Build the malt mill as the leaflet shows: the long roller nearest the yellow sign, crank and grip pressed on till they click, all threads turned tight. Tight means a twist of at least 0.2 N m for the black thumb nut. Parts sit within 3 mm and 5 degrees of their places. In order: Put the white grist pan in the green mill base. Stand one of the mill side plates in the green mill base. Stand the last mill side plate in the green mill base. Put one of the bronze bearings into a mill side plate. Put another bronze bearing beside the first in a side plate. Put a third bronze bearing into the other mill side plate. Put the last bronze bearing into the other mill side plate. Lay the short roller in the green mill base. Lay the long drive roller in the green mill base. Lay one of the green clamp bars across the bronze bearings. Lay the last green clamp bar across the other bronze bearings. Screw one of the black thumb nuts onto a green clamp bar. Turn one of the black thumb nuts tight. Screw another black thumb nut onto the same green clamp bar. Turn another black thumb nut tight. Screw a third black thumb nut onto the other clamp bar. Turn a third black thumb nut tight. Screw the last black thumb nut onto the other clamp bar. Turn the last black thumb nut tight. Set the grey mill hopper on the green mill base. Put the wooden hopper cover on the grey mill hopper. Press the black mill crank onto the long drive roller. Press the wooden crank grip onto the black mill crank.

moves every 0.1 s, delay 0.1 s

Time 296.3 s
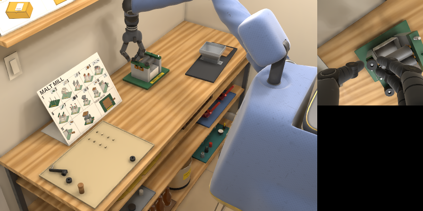C539 R466788716500600500589500546026t500475676i515524678m485524678e560661665

R502498498500453500500e496505500
R501498498500458500500e496506500
R501498498500476500500
hold
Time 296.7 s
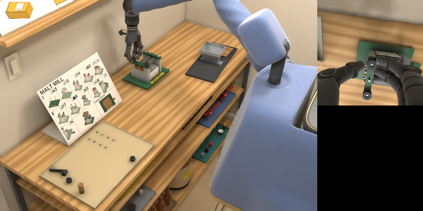C539 R467788716500600500544500590026t500475676i515524678m485524678e561660665

hold
Ri500499500
Rt500509500i500491500m500491500
Rt500503500i500498500m500498500e497510502
Rt500511496i500492497m500491497
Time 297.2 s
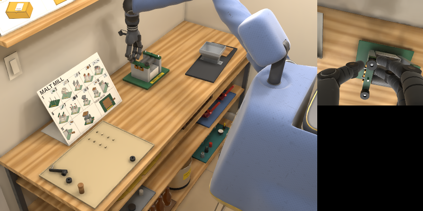C539 R467788716500600500542500591022t500477676i515522678m485522678e561660665

Rt500517492i500485494m500487495
Rt500515493i500487495m500489496
Rt500513495i500488496
R500497499500514500500t500515494i500487496m500490497e498516505
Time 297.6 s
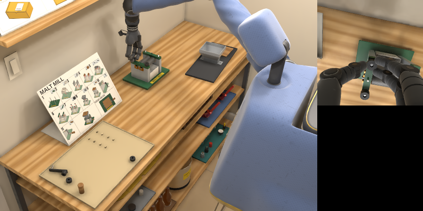C539 R467788716500600500542500591014t500482675i515520677m485517676e561662666

R499497499500535500500
R500498500500547500500t500516494i500485495m500489497
R500498500500552500500t500518492i500483494m500488496
R500498500500553500500t500521490i500481493m500487495
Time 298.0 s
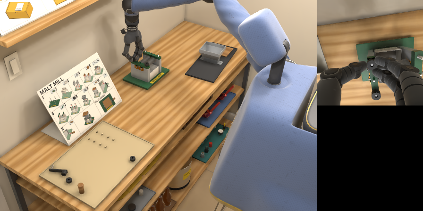C539 R466788716500600500576500565013t500482675i515519677m485516676e563667668

R500498500500553500500t500523489i500480492m500486494
R501498500500550500500t500524489i500479492m500485494
R501498500500546500500e496513501
R502498500500544500500
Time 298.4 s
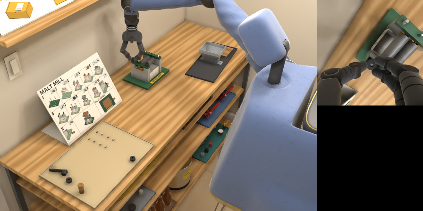C539 R466788716500600500600500492012t500482675i515519677m485515676e565674671

R502498500500546500500e495513501
R502498500499550500500
R503498499499551500500
R503498499500551500500
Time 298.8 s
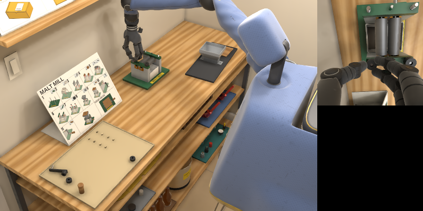C539 R466788717500600500570500429012t500482675i515519677m485514676e565678673

R503498499500550500500
R503498498499550500500e494512500
R503498498499549499500
R503498497500548499500
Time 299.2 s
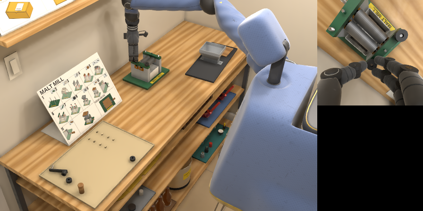C539 R466788718499600500501500400012t500482675i515519678m485515677e567683674

R503498497500549500500
R503498496500548500500
R503498496499547500500e497510500
R502498496499546500500e496506499
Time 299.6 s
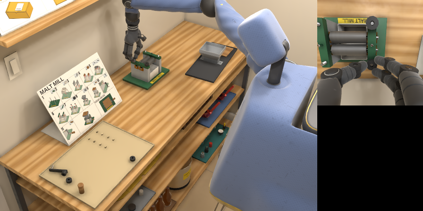C539 R467788718500600500434500425012t500482675i515519678m485515677e568688675

R502498496500546500500e494505499
R501498495500540500500e494500498
R501498496499531500500e494493496
R500497496499526500500e490488494
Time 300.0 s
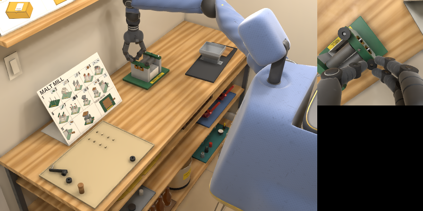C539 R468788717500600500402500481012t500482675i515519678m485515677e568688676

R500497496500524500500e491489495
R500498496500524500500e492489495
R500497496500524500500e491488494
R500497496500524500500e493495496
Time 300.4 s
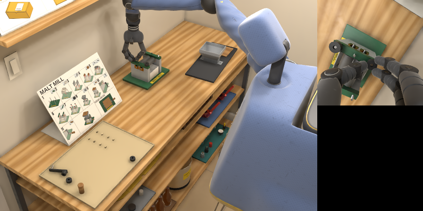C539 R468788717500600499402500520012t500483675i515519678m485515677e568682674

R499497496500524500500e494500497
R500498497500524500500e493499497
R499497497500524500500
R499497497500524500500
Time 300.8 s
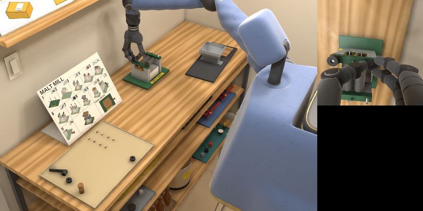C539 R468788716500600500416500554011t500483675i515519678m485515677e567678673

R499498497500525500500e495508499
R499498497500525500500e494501497
R500497498500524500500e494499497
R500497498500524500500t500522490i500483493m500483493
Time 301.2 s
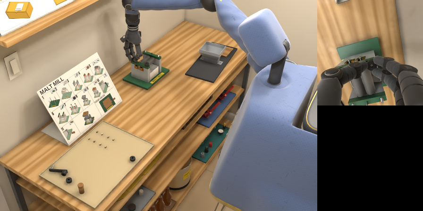C539 R467788716500600500441500581011t500483675i515517677m485516677e567679673

R500498498500525500500
R501498498500518501500
Rt500520490i500485493m500482492
R501498499500502500500
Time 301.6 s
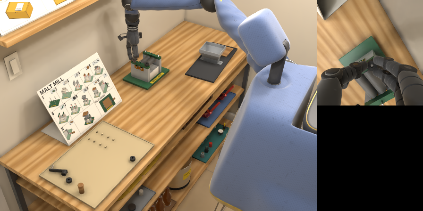C539 R467788716500600499470500595010t500484675i515516677m485517677e567680674

hold
R501498498500500500500
R501498498
hold
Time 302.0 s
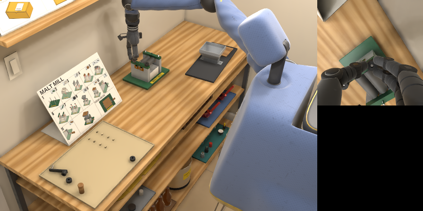C539 R467788716500600499471501596010t500484675i515516677m485518677e567680674

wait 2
Rt500510496i500492497m500490497
Rt500499500i500499500m500499500
Rt500499500i500501500m500501500
Rt500498500i500503500m500502500
Rt500497500i500504500m500503500
Rt500492500i500508500m500507500
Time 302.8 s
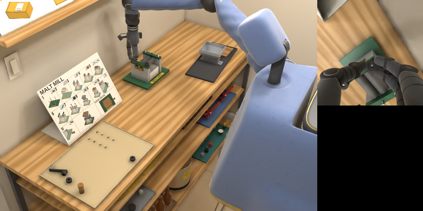C539 R467788716500600499471501596016t500481675i515519678m485520678e567680674

Rt500492501i500509500m500507500
Rt500494501m500504500
Rt500497501i500503500
hold
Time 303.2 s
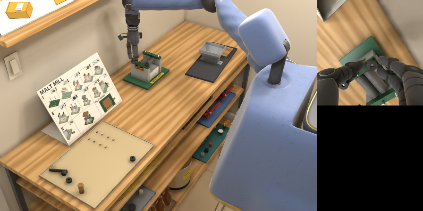C539 R467788716500600499471501596032t500473676i515528678m485527678e567680674

Ri500499500
Rt500499500
R500495498
R500489498
R501482492501498500500
R502477480501494500500e504481497
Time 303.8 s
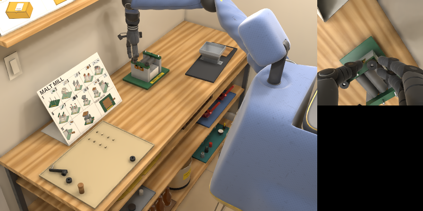C539 R467786716499600499471501596033t500472676i515527678m485527678e567680674

R502480464500489500500e507477497
R502489449500485500500e511485500
R503500440500482500500e510493502
R503505437499481500500e507498502
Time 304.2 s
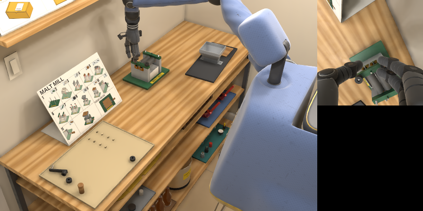C539 R468779701499600500457499590033t500472676i515527678m485527678e573671674

R502507436499481500500e503500501
R502509436499481500500e499501500
R502509436499481500500e495502499
R503509436499480500500e492502498
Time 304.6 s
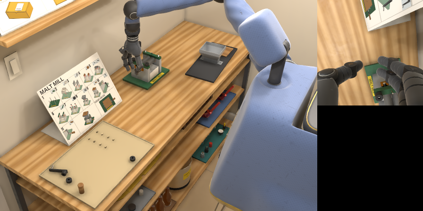C539 R469783674499600501433499574033t500472676i515527678m485527678e576668674

R503510437499480500500e489503497
R502511437499481500500e486504496
R502511436499481499500e482503494
R502511437499481499500e480503493
